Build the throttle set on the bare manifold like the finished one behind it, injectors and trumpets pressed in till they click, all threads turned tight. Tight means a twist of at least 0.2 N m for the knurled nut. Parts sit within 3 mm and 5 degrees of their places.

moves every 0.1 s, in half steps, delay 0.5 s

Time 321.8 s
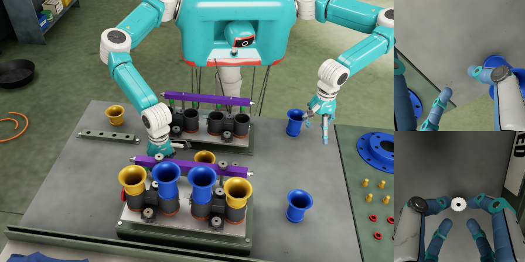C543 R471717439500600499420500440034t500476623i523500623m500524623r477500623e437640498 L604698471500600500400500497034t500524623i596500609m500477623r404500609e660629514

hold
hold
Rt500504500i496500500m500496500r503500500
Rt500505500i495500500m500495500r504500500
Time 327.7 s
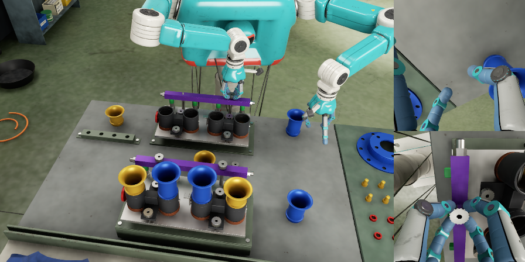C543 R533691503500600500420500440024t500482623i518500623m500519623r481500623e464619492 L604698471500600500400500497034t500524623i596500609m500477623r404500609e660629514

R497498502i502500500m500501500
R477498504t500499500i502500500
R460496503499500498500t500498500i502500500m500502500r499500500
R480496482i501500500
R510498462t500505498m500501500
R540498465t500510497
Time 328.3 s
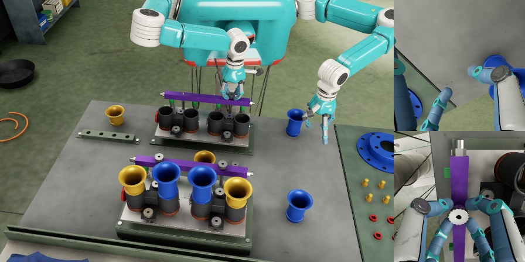C543 R532691503500600500420500440027t500480623i520500623m500521623r479500623e464619492 L604698471500600500400500497034t500524623i596500609m500477623r404500609e660629514

R552500490t500514496
R543498530t500505498i498500500m500498500r504500499
R529496555t500499500i501500500m500501500r511500498
R491498549t500497501i501500500m500501500r513500497e497488502
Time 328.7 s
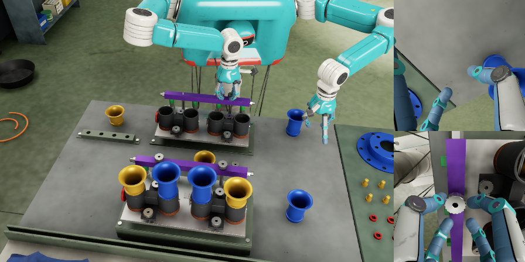C543 R530691501501600500420501440041t500468625i523500623m500522623r478500623e460619493 L604698471500600500400500497034t500524623i596500609m500477623r404500609e660629514

R456500540i501500500m500495498r504500499
R447498512t500499501m500488497r501500500
R457498474r499500500
R478500450i489500498m500498500
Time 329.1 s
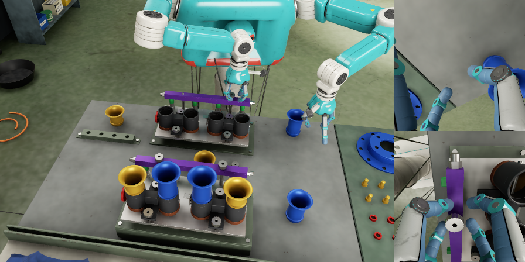C543 R537691503500600499420500440035t500479622i522500623m500528625r475500624e468620492 L604698471500600500400500497034t500524623i596500609m500477623r404500609e660629514

R510498450i490500497r499500500
R542498464t500507498i497500499
R554500489t500512497m500501500
R542498529t500507498r502500500
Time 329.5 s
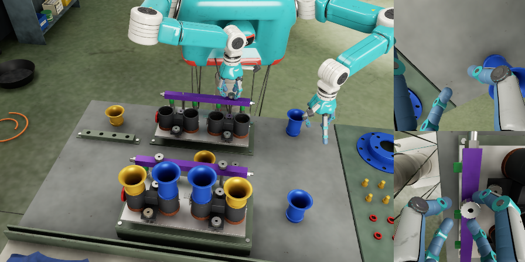C543 R529691505500600500420500440032t500477623i530500625m500522623r478500623e460618493 L604698471500600500400500497034t500524623i596500609m500477623r404500609e660629514

R529498555t500501500r512500498
R491498549r513500497
R456500540m500494499r505500499
R448498510t500499500m500487497r501500500
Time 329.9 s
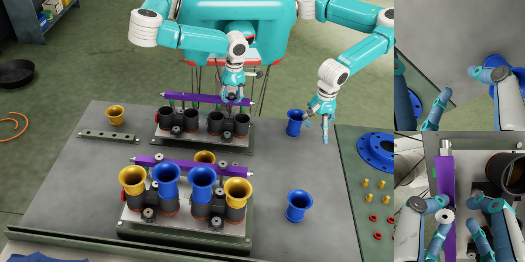C543 R534691499499600501420500440032t500477623i522500623m500522623r467500625e465620492 L604698470500600500400500497034t500524623i596500609m500477623r404500609e660629514

R456496472i498500500m500493498r499500500
R476500451i490500498m500498500r499500500e477498504
R510500450i490500497
R543498463i497500499
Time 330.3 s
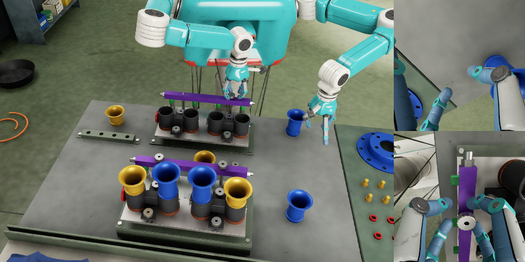C543 R533691507501600500420500440036t500478623i524500623m500528624r479500623e465619492 L604698470500600500400500497034t500524623i596500609m500477623r404500609e660629514

R552500490t500512497m500501500
R542498529i501500501
R529498555t500501500r512500498
R491498549i501500500r513500497
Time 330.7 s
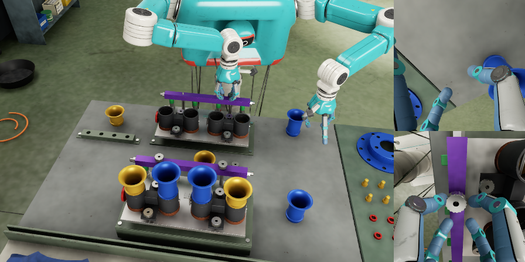C543 R530691501501600500420501440041t500467625i522500623m500522623r478500623e460619493 L604698471500600500400500497034t500524623i596500609m500477623r404500609e660629514

R456500540m500494499r505500499
R448498510m500487497r501500500
R456496472m500493498r499500500
R479500452i490500497m500498499
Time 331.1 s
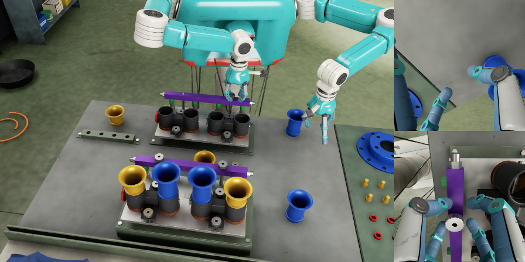C543 R537691503500600499420500440036t500479623i522500623m500528625r474500624e468619492 L604698471500600500400500497034t500524623i596500609m500477623r404500609e660629514

R511498452i490500497m500501500r499500500
R542498461i497500499
R553500488t500511497
R542498529i501500501
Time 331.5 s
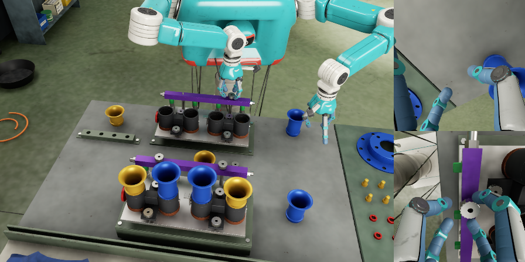C543 R529691505500600500420500440031t500478623i530500625m500522623r479500623e460618493 L604698471500600500400500497034t500524623i596500609m500477623r404500609e660629514

R529498555t500501500r512500498
R491498549r514500497e499488503
R458500543m500494499r505500499
R465498532m500488498r501500500
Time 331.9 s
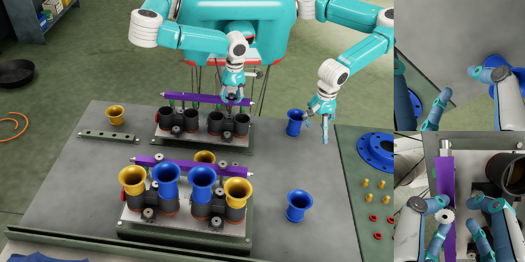C543 R534691499499600501420500440032t500477623i522500622m500522623r467500625e465620492 L604698470500600500400500497034t500524623i596500609m500477623r404500609e660629514

Rr498500500
Ri492500498m500498500
Ri490500497r499500500
R493498500i489500497m500501500
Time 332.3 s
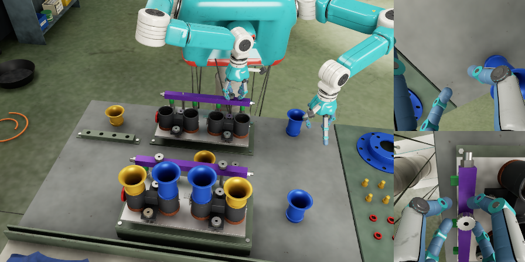C543 R533692508500600500420500440037t500478623i524500624m500528624r479500623e465618492 L604698470500600500400500497034t500524623i596500609m500477623r404500609e660629514

R476498482i488500497
R462500462i487500496
R475500450i484500495
R511498452i486500495
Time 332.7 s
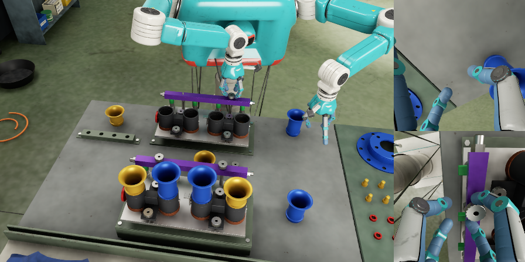C543 R532691509501600500420501440031t500478623i530500625m500522624r478500623e464618492 L604698471500600500400500497034t500524623i596500609m500477623r404500609e660629514

R542498464t500507498i494500498
R552500490t500512497i504500502
R542498529t500506498i507500503
R528498553t500501500r512500498
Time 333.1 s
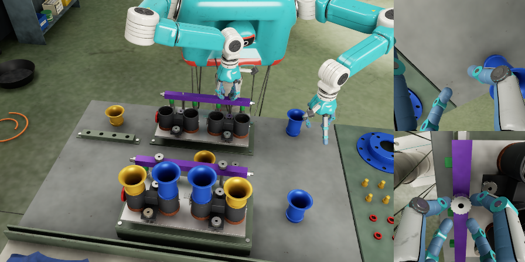C543 R528691503501600501420501440038t500471625i521500623m500523623r477500623e459619493 L604698471500600500400500497034t500524623i596500609m500477623r404500609e660629514

R491498549t500499500r514500497
R455500538t500498500m500494498r505500499
R446500511i501500500m500487497r501500500
R457496474m500493498r498500500
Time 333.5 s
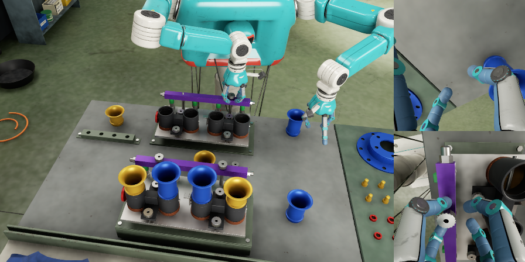C543 R536691501500600501420500440030t500479623i519500622m500523623r467500625e467620492 L604698471500600500400500497034t500524623i596500609m500477623r404500609e660629514

R479500452i490500497m500498499e474498503
R510498450i490500497m500501500r499500500
R541498462t500506499i497500499
R552500490t500511497
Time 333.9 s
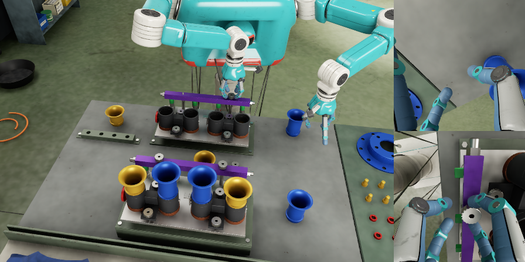C543 R531691507501600499420501440033t500477623i531500625m500524623r479500623e463619492 L604698471500600500400500497034t500524623i596500609m500477623r404500609e660629514

R542498529t500506499i501500501
R528498553t500501500r513500498
R490498547r514500497
R456500540m500494499r505500499
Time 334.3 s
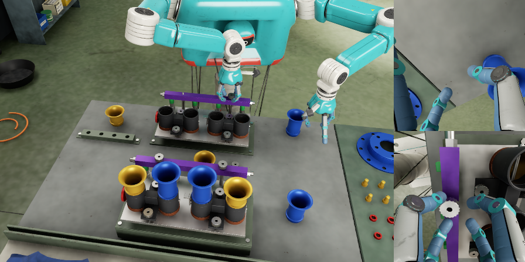C543 R532692499500600500420500440035t500473624i521500623m500522623r475500623e463619492 L604698471500600500400500497034t500524623i596500609m500477623r404500609e660629514

R447500512t500499500m500488498r501500500
R457496474r498500500
R476500451i490500497m500498499
R509500448i490500497
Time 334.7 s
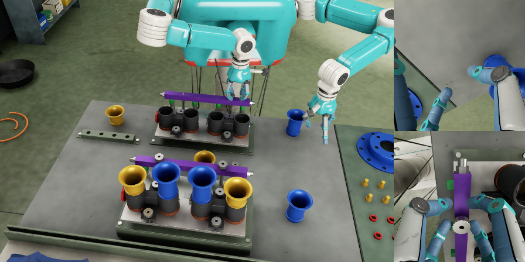C543 R536691505500600499420499440041t500478623i523500623m500533625r477500623e468618492 L604698470500600500400500497034t500524623i596500609m500477623r404500609e660629514

R541498462i497500498m500501500
R552500490t500512497i500500499
R543498530i501500501
R529498555t500501500i501500501r512500498e535490500
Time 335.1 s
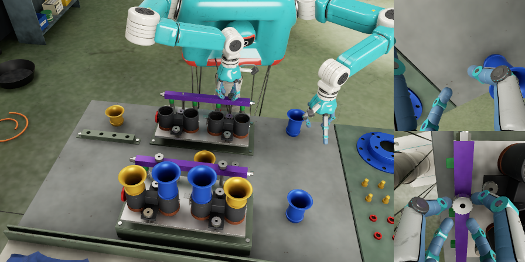C543 R528692503501600501420501440037t500472624i525500624m500522623r478500623e459619493 L604698471500600500400500497034t500524623i596500609m500477623r404500609e660629514

R492496551r514500497
R456498540r505500499
R446498511m500487497r501500500
R457496474m500492498r498500500
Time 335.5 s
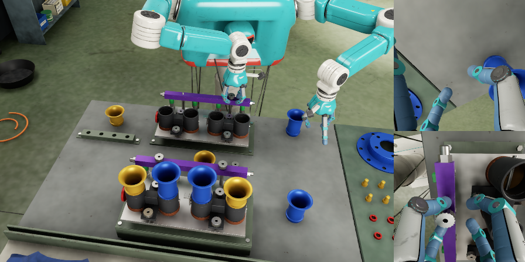C543 R536692501500600501420500440030t500479623i522500622m500522623r467500625e467620492 L603698471500600500400500497034t500524623i596500609m500477623r404500609e660629514

R482500462i490500497m500498499
R516500472i490500497r499500500
R530498487i496500499m500501501
R520498502t500504498i496500500m500497500r503500500
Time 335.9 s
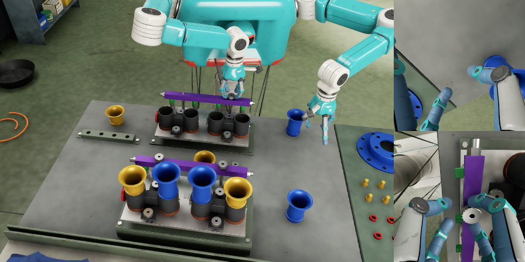C543 R531691507501600500420501440033t500478623i531500625m500524623r479500623e463618493 L604698471500600500400500497034t500524623i596500609m500477623r404500609e660629514

R505498509t500501499i496500500m500496500r504500500
R501496506500502500500i496500500m500495500r499500500
R502496503i496500500m500496500r498500500
Ri498500500r501500500
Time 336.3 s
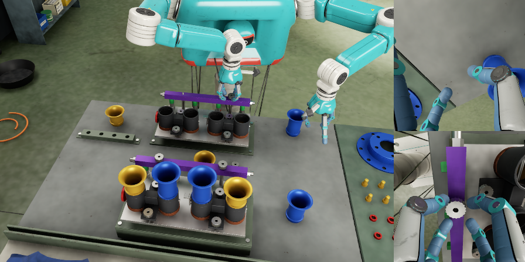C543 R532692502500600500420500440033t500476624i521500623m500522623r477500623e463619492 L604698471500600500400500497034t500524623i596500609m500477623r404500609e660629514

Rt500509497i488500494m500487494r515500494
Rt500522489i472500481m500471480r532500481
Rt500531478i461500463m500460462r542500463
Rt500530477i460500458m500459458r543500458
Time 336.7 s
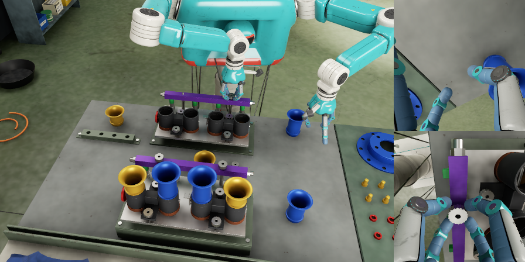C543 R533692503500600500419500441028t500477623i517500623m500518623r478500623e464619492 L604698471500600500400500497034t500524623i596500609m500477623r404500609e660629514

R502496503499504498500t500529477i461500459m500460459
R502494503499524498500i461500461m500460460
R502494503500544500500
R502494503500552500500
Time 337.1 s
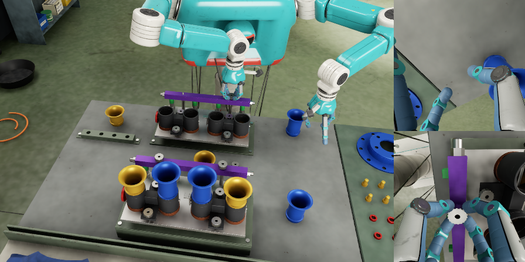C543 R532692503500600500419500441019t500482621i514500621m500515621r481500622e464619492 L604698471500600500400500497034t500524623i596500609m500477623r404500609e660629514

R502494503499554498500
R502494503499556498500
R504494502500556500500
R504494502500558500500e508488502
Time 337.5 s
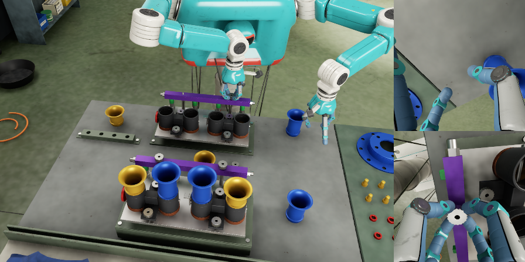C543 R532692503500600500411500455018t500483620i513500621m500515621r481500622e464619492 L604698471500600500400500497034t500524623i596500609m500477623r404500609e660629514

R504494502499556498500
R504494502499556498500
R505494501499558498500
R505494501499556498500
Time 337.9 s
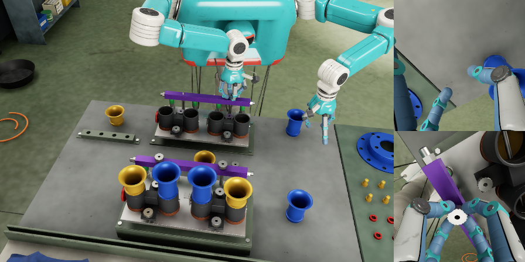C543 R532692503500600500400500495018t500483620i513500621m500515621r481500622e464618492 L604698471500600500400500497034t500524623i596500609m500477623r404500609e660629514

R505494501497556499500
R507494500498558501500
R507494500500558500500
R507494500499558498500
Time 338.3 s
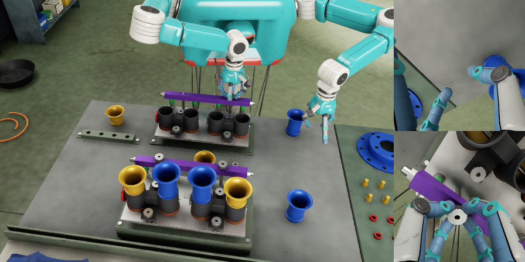C543 R532692503500600500407500536018t500483620i513500621m500515621r481500622e464616493 L604698471500600500400500497034t500524623i596500609m500477623r404500609e660629514

R507494500499556498500
R507494500499542498500
R507494500499530498500
R501498502500498500500
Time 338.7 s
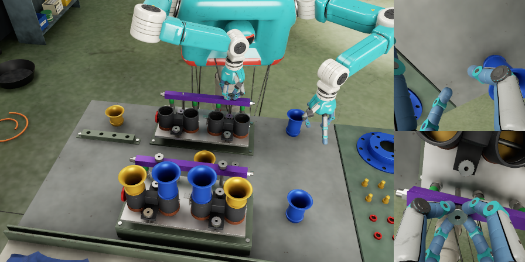C543 R532692503499600501429499570018t500483620i514500621m500515621r482500621e465616493 L604698471500600500400500497034t500524623i596500609m500477623r404500609e660629514

hold
hold
hold
hold
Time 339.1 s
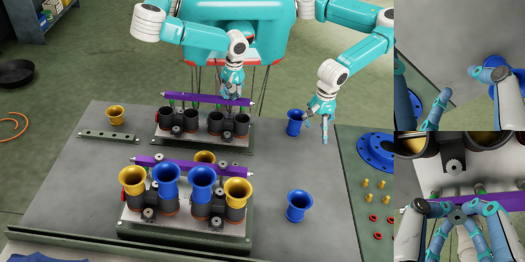C543 R532692503499600501453499588018t500483620i513500621m500515621r482500621e465615493 L604698471500600500400500497034t500524623i596500609m500477623r404500609e660629514

Rt500524483i465501469m499463468r540501467
Rt500511495i482501490m500481490r520501490
Rt500499500i500500501m500500501r500500501
Rt500498500i501500500m500501500r499500500
Rt500498499i502500499m500502499r498500499
Rt500497500i503500499m500503499r497500499
R501498502
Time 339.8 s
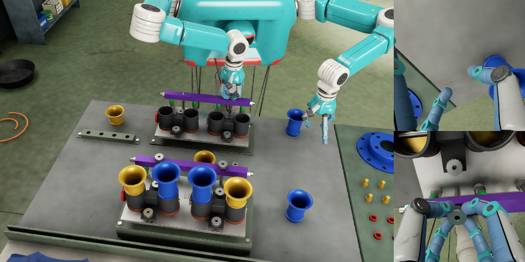C543 R532692503499600501448499585019t500483620i513500621m500515622r481500622e465616493 L604698471500600500400500497034t500524623i596500609m500477623r404500609e660629514

Rt500499500
Ri504500500m500504500r498500500
R498484501t500489502i515500502m500514501r489500501
R499468498t500479502i524500502m500523501r480500501
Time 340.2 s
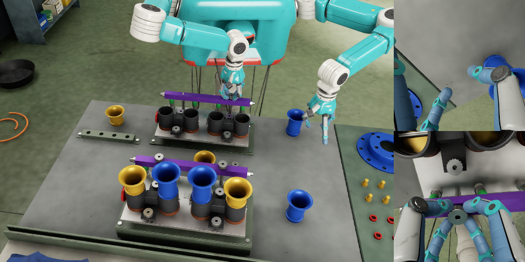C543 R532692503499600501448499586026t500480620i517500621m500518622r478500622e465616493 L604698471500600500400500497034t500524623i596500609m500477623r404500609e660629514

R495460491t500477502i525500501m500524501r478500501
R490458478t500484500i518500500
R479470456t500492500
R473488437500502500500m500504500
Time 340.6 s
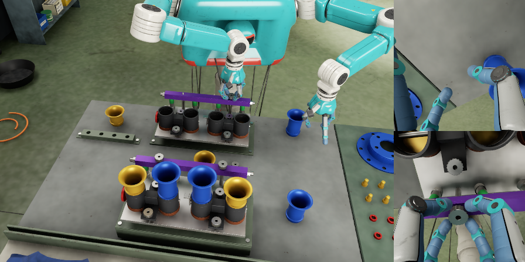C543 R532691503499600501449499586034t500476621i522500622m500524622r474500622e465615493 L604698471500600500400500497034t500524623i596500609m500477623r404500609e660629514

R467502424
R462508415
R460512412497502499500t500499500
R462512411
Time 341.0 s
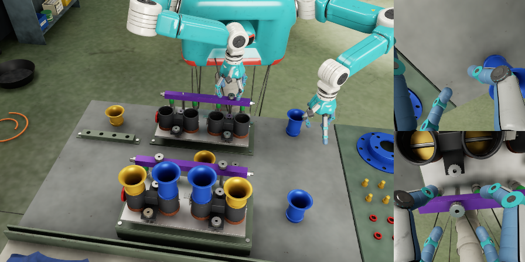C543 R530684498499600501448499586079t500453623i546500623m500546623r453500623e460611494 L604698471500600500400500497034t500524623i596500609m500477623r404500609e660629514

R464520414
R464530414500502500500
R464540419
R467546424497502499500
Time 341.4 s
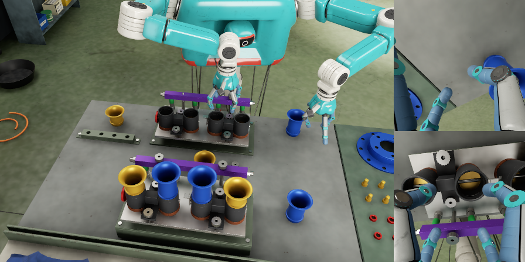C543 R522686479499600501450499587082t500452623i548500623m500548623r452500623e454615494 L604698471500600500400500497034t500524623i596500609m500477623r404500609e660629514

R470550432497502499500
R475550441
R481540455
R486528469498502501500
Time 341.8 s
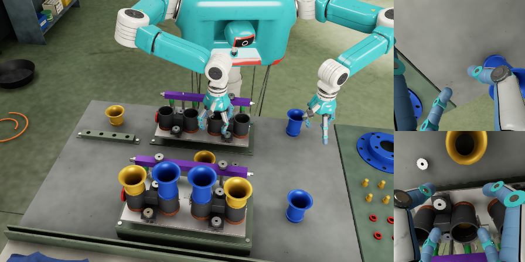C543 R514693460500600501451499587083t500452623i548500623m500548623r452500623e452622493 L604698471500600500400500497034t500524623i596500609m500477623r404500609e660629514

R493514483
hold
hold
hold
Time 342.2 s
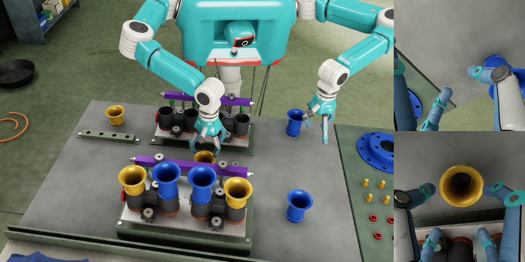C543 R508704447500600500452500588083t500452623i548500623m500548623r452500623e455631492 L604698471500600500400500497034t500524623i596500609m500477623r404500609e660629514

hold
R497508502
R497522502499498498500
R497534502
R499540503t500505500i495500500m500496500r504500500
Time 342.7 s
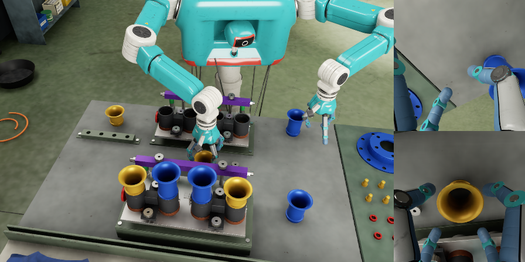C543 R507706444499600500452500588083t500452623i548500623m500548623r452500623e456633492 L604698471500600500400500497034t500524623i596500609m500477623r404500609e660629514

R501540502t500511500m500495500r505500500
R500536500t500512500i491500500m500491500r509500500
R500526500t500512500i488500500m500488500r512500500
R499518503t500512500i488500500m500488500r512500500
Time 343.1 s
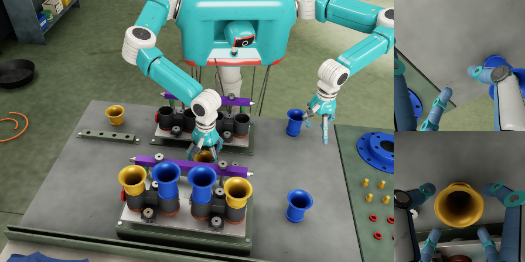C543 R507711444500600499451501587083t500452623i548500623m500548623r452500623e456635492 L604698471500600500400500497034t500524623i596500609m500477623r404500609e660629514

Rt500505500i488500500m500488500r512500500
R499500503t500505500i495500500m500495500r505500500
Rt500498500i495500500m500500499r501500500
Rt500508497i489500496m500488496r512500496
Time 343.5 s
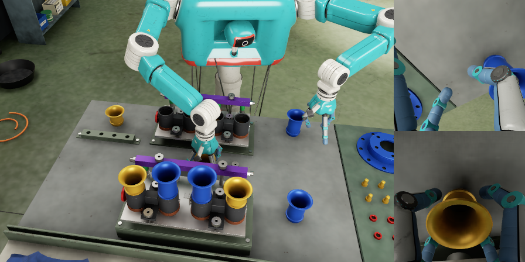C543 R507719444500600500452501587062t500464623i539500623m500539623r461500623e458640492 L604698471500600500400500497034t500524623i596500609m500477623r404500609e660629514

Rt500523490i469500485m500466484r533500484
Rt500535479i456500468m500453468r547500467
Rt500536476i453500463m500451462r548500462
Rm500452463
Rt500535477i454500464
hold
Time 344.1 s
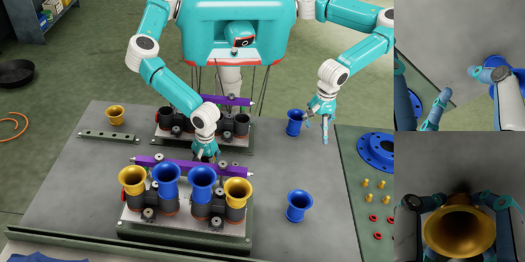C543 R507720445500600499452501587047t500471622i529500623m500532623r469500623e458641492 L604698471500600500400500497034t500524623i596500609m500477623r404500609e660629514

hold
R502480503
R506462506
R515444517e495460499
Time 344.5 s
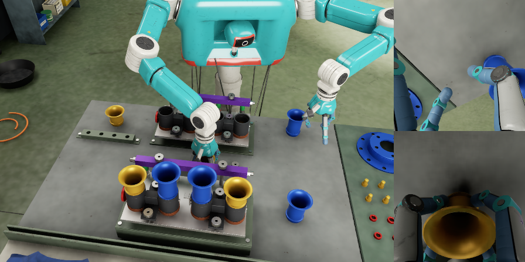C543 R507720445500600499452501587044t500473622i528500622m500530622r470500622e458641492 L604698471500600500400500497034t500524623i596500609m500477623r404500609e660629514

R527432531500502500500
R540422541
R550420550500502500500
R553424555500502500500
R554428554502502499500
